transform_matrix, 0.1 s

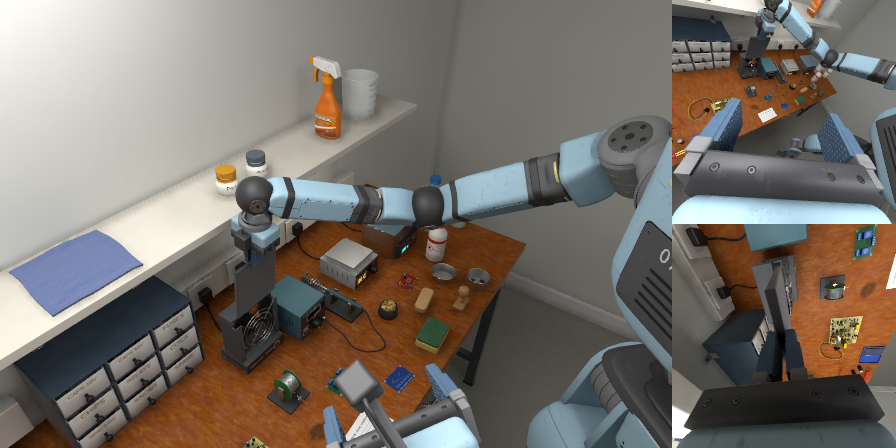R 728 -471 358, 8 -11 -99, -71 70 -13, 9. L 586 104 632, 3 -92 -39, -96 -14 25, 94. Camera 676 347 1027, -13 -80 -58, -99 15 1
right matrix: -0.703 -0.707 0.077 0.728 -0.711 0.695 -0.105 -0.471 0.021 -0.129 -0.991 0.358; gripper: 0.009
left matrix: 0.288 -0.957 0.029 0.586 -0.366 -0.138 -0.920 0.104 0.885 0.255 -0.390 0.632; gripper: 0.094

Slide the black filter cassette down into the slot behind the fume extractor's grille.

right matrix: -0.702 -0.708 0.070 0.734 -0.712 0.697 -0.087 -0.478 0.013 -0.111 -0.994 0.351; gripper: 0.000
left matrix: 0.288 -0.957 0.029 0.585 -0.365 -0.138 -0.920 0.104 0.885 0.255 -0.390 0.632
